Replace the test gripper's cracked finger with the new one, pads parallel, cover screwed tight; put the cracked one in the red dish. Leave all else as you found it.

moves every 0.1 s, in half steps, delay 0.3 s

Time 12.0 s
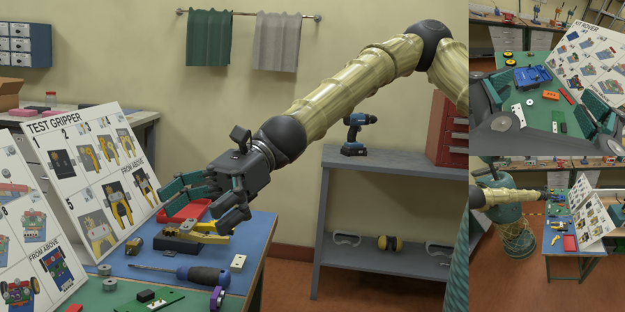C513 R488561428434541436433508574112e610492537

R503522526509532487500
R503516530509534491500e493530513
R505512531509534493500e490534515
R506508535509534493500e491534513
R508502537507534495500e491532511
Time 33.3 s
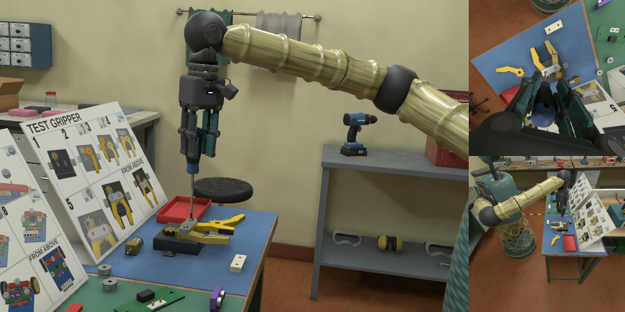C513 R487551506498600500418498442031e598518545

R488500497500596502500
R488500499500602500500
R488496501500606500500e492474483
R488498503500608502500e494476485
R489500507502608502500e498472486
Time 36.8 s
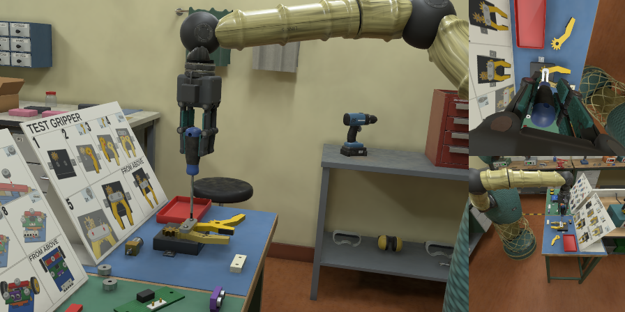C513 R486551511501600498591499458031e604480524

R489504495498390500500
R491506493498388498500
R493506489498388498500
R495506487498390498500
R497506488498388498500
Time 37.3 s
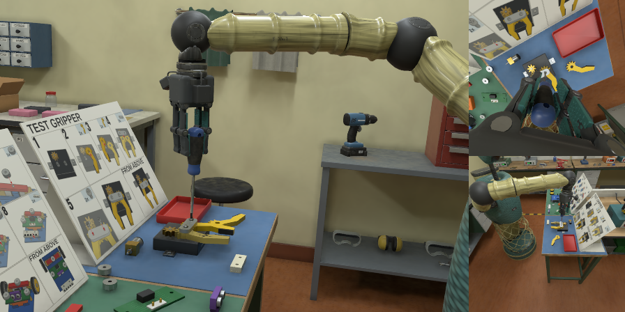C513 R482551511502600500576498565031e599492531

R499506488498388498500
R503506488498390498500
R505506489498388500500
R507504491498388498500e500540522
R509506491498388498500
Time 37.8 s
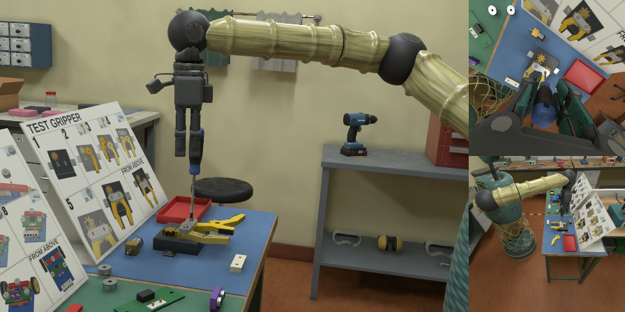C513 R481551508501600503482498598031e596500535

R511506493498390498500
R513504495500392500500
R512504497500394498500
R512504501498394498500
R512504503500394498500e506540519
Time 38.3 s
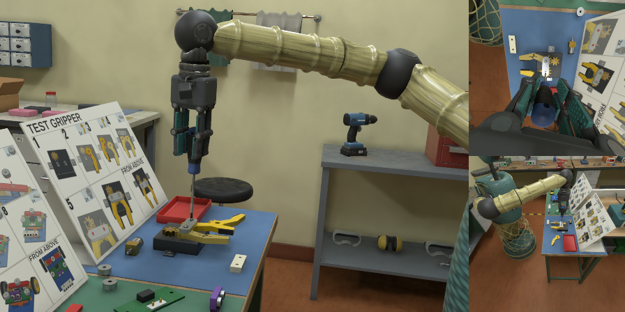C513 R483551505499600503406498535031e596509540

R510504503500410500500
R506504505500434498500
R502504502500462498500
hold
hold
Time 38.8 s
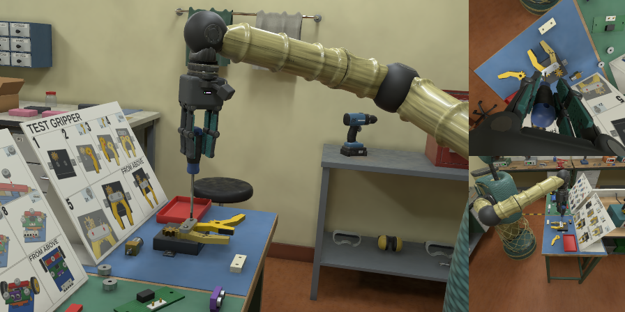C513 R487551506497600501415498448031e598517544

R500496500498506500500
R498486500498518500500
R496486498500540500500
R494492495500562500500
R490498495500582500500
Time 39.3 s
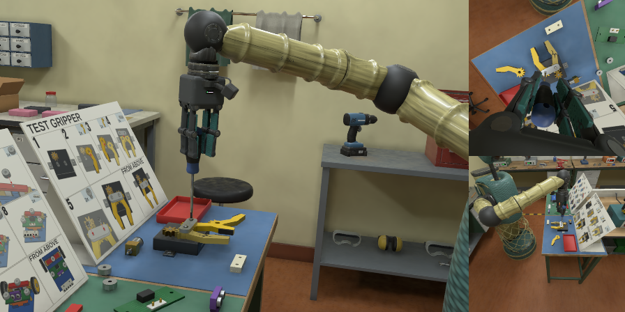C513 R487550506498600500419498442031e598518544

R488500497500596502500
R488500499500604502500e494474485
R488496501500606502500e492472483
R487498505500606500500e494472483
R489498507500608500500e496470483
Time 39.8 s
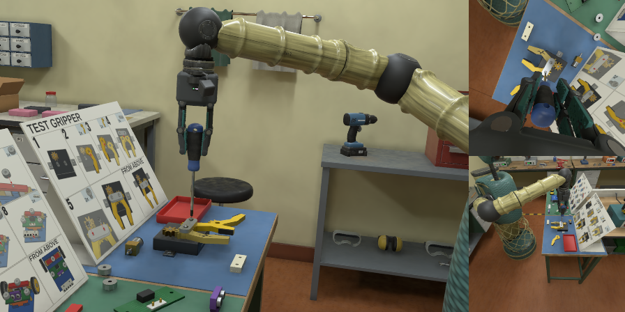C513 R484549505498600502400498509031e597511541

R491500507500608500500e498472484
R495498510502608502500e500470484
R497498510502608502500
R499498512500608502500
R501498512500606500500
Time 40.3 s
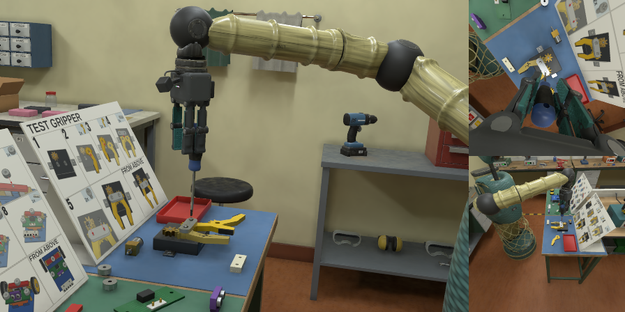C513 R481549507501600502455499589031e596504537

R503498512500606500500
R505498509500608502500
R509498509500608502500
R511498509500608500500
R511498505500606500500
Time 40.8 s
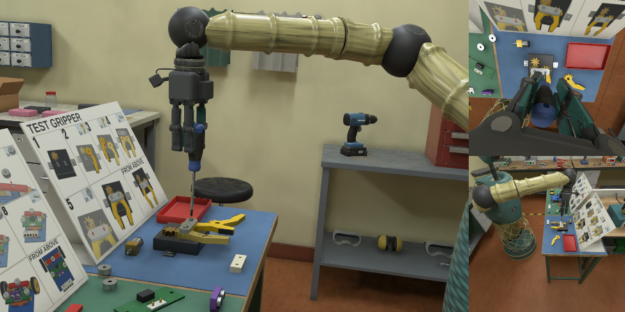C513 R481549510502600501552498586031e597496533

R512498501500606500500
R512498501500608500500
R512498499500608502500
R511498495500604502500
R511498493500596500500e511464473
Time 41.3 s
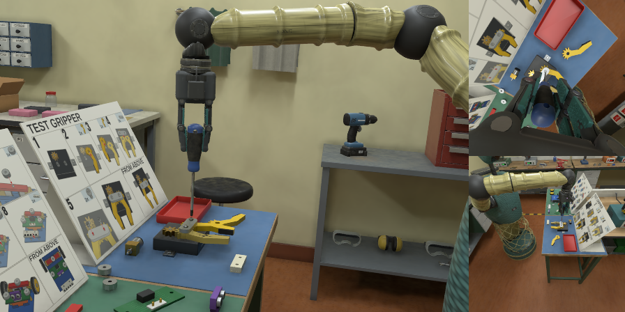C513 R484549512502600498600498501031e601486528

R509498495500582500500
R504500496500560500500
R504500496500540500500
R502504496500524500500
R500506498
